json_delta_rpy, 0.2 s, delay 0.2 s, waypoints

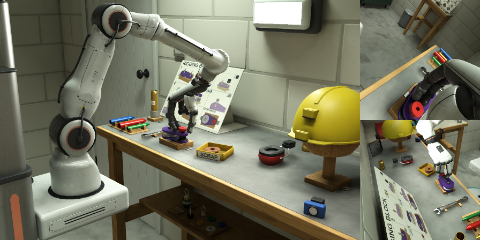R 535 28 81, 2 0 -100, -22 98 0, 39, tips 21 37 176, 34 97 178, 9 96 178, -14 57 94, -30 55 85. Base. Camera -511 -1127 533, 64 72 -26, 74 -67 -1

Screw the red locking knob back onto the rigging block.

{"arm": {"position": {"x": -0.5, "y": -0.2, "z": -1.0}, "rotation": {"roll": 0.0, "pitch": 1.5, "yaw": 6.0}, "grip": 0.19, "thumb": {"thumb_x": 0.1, "thumb_y": 6.4, "thumb_z": 0.0}, "index": {"index_x": 0.0, "index_y": -8.3, "index_z": 0.0}, "middle": {"middle_x": 0.0, "middle_y": -7.8, "middle_z": 0.0}, "ring": {"ring_x": -0.1, "ring_y": 0.0, "ring_z": 0.0}, "little": {"little_x": -0.6, "little_y": 0.9, "little_z": -0.5}}, "base": {"forward": 0.5, "left": 0.4, "turn_left": 0.0}}
